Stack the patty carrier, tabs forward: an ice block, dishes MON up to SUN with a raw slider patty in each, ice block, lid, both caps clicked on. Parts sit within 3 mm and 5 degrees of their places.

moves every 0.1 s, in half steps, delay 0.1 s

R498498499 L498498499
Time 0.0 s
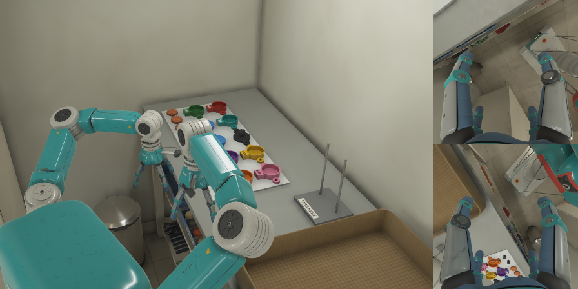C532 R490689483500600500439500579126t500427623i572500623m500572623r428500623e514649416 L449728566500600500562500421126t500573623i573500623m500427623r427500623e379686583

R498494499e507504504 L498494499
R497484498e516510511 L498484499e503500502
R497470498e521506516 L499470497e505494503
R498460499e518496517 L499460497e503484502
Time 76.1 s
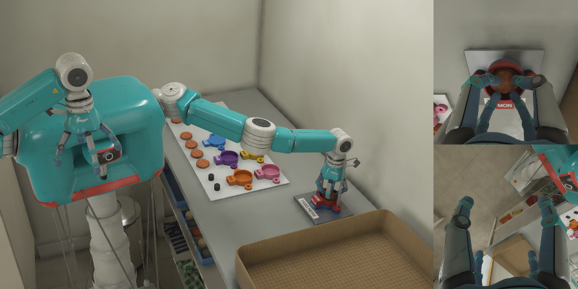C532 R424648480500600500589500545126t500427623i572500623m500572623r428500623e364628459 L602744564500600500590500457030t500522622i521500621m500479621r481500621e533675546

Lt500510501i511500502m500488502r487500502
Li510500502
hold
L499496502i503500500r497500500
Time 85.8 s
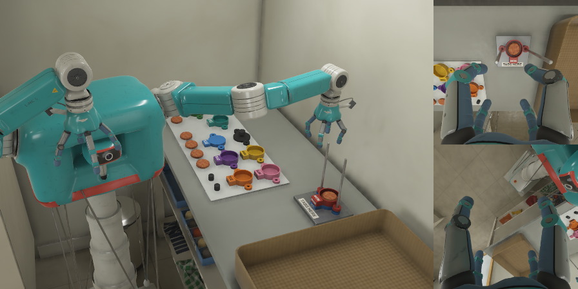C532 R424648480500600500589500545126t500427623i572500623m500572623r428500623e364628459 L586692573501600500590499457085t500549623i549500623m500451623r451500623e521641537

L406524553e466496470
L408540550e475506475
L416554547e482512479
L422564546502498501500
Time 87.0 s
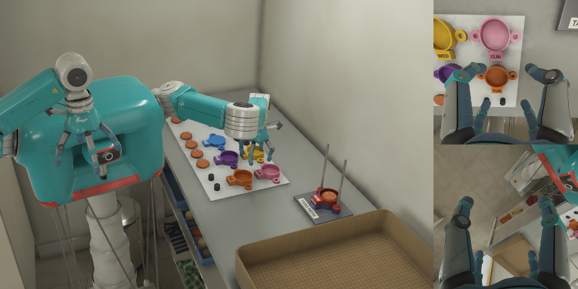C532 R424648480500600500589500545126t500427623i572500623m500572623r428500623e364628459 L537730599500600501591500459086t500549623i549500623m500450623r451500623e520654532

L463538521
L480520512
L493508505
L496502503
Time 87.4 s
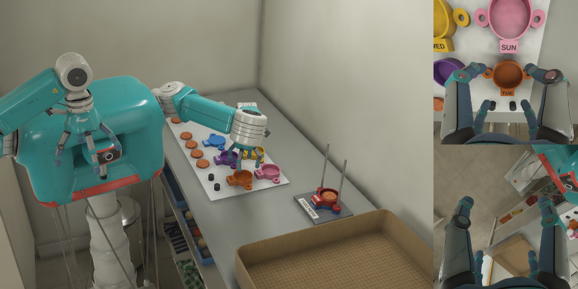C532 R424648480500600500589500545126t500427623i572500623m500572623r428500623e364628459 L529740604500600501591500459086t500549623i549500623m500450623r451500623e525662535

hold
hold
hold
L498520495
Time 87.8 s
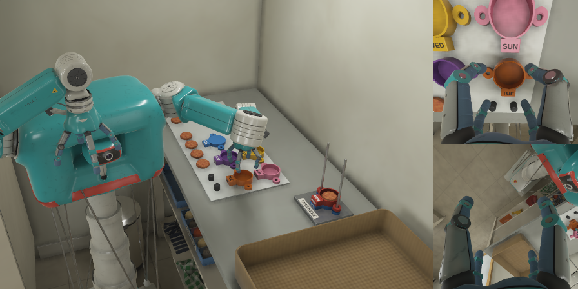C532 R424648480500600500589500545126t500427623i572500623m500572623r428500623e364628459 L529740604500600501591500459086t500549623i549500623m500450623r451500623e525662536

L497544489498504499500
L498554492
L497554496500502500500
L498540499
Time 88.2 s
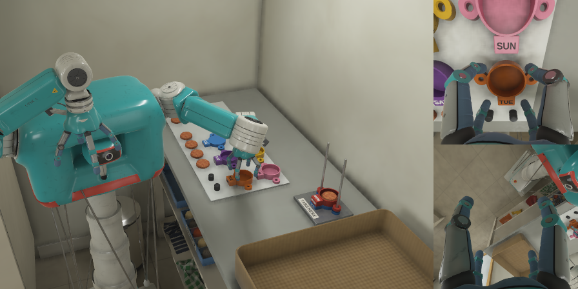C532 R424648480500600500589500545126t500427623i572500623m500572623r428500623e364628459 L528751602500600500590500457086t500549623i549500623m500450623r451500623e525669535

L498522499
L500508500
hold
hold
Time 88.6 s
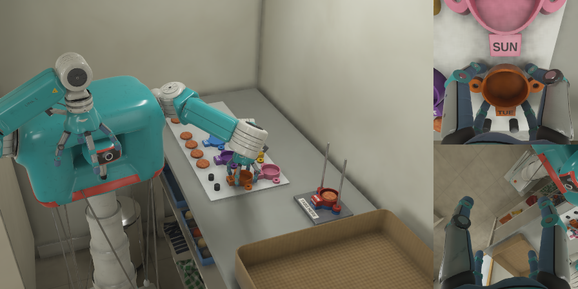C532 R424648480500600500589500545126t500427623i572500623m500572623r428500623e364628459 L528754602500600500590500457086t500549623i549500623m500450623r451500623e525672536

L499498502t500495500i496500500m500504500r504500500
Lt500488500i488500500m500512500r512500500
Lt500488500
Lt500499500i498500500m500503500r502500500
L499498502t500493499i487500498m500513498r512500498
Lt500484496i475500494m500525494r524500494
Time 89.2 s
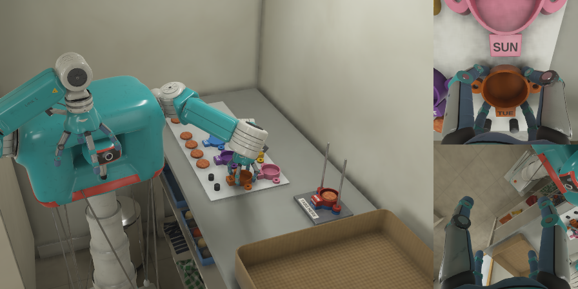C532 R424648480500600500589500545126t500427623i572500623m500572623r428500623e364628459 L528755602500600500590500457072t500543623i543500623m500457623r457500623e525672536

Lt500479494i469500491m500531491r530500491
hold
hold
L499472502
L502446501
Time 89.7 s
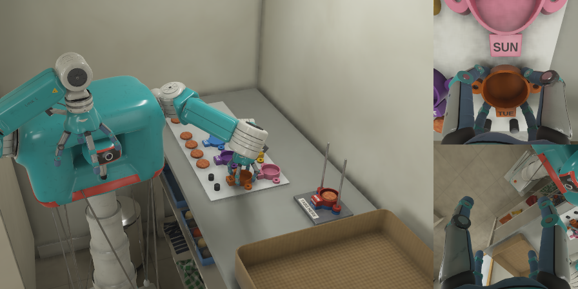C532 R424648480500600500589500545126t500427623i572500623m500572623r428500623e364628459 L528754602500600500590500457070t500541623i542500623m500458623r459500623e525670536

L508422493
L519408486
L536408477
L550414468
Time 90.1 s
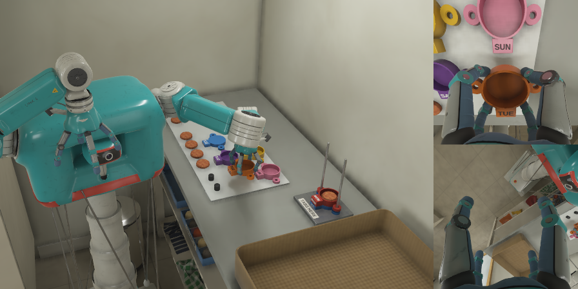C532 R424648480500600500589500545126t500427623i572500623m500572623r428500623e364628459 L532737600500600500590500457070t500541623i542500623m500458623r459500623e521655532

L557418463
L559418464
L559420464
L560420462
